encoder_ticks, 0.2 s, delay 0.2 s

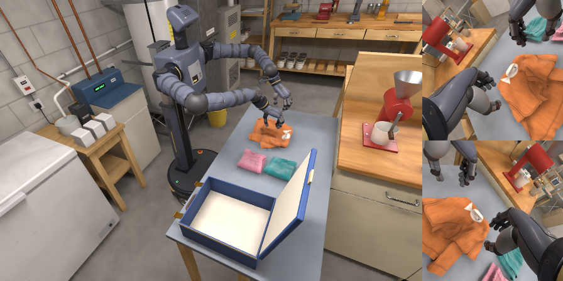R joints 92 32 -102 95 63 -51 50, 609 -69 142, 0 0 -100, 91 42 0, 36, tips 15 21 124, 21 73 126, 4 72 125, -13 73 122, -27 75 109. L joints 80 39 -87 97 59 -58 42, 608 109 142, 0 -1 -100, -92 40 0, 36, tips 15 -21 124, 21 -73 125, 4 -73 126, -13 -73 122, -28 -75 109. Torso joints 692. Base. Camera 808 -1039 854, -40 65 -64, 89 46 -9
3095,2418,883,3124,2762,1468,2615,36,15,21,124,21,73,126,4,72,125,-13,73,122,-27,75,109,2964,2493,1063,3151,2719,1386,2521,36,15,-21,124,21,-73,125,4,-73,126,-13,-73,122,-28,-75,109,692,0,0,2048

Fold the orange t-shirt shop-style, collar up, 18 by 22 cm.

3121,2460,889,3227,2750,1426,2665,38,15,21,125,21,73,126,4,74,126,-13,74,122,-27,76,109,2976,2539,1074,3253,2713,1339,2566,38,15,-20,124,21,-74,125,4,-74,126,-13,-74,122,-27,-76,109,692,0,0,2048
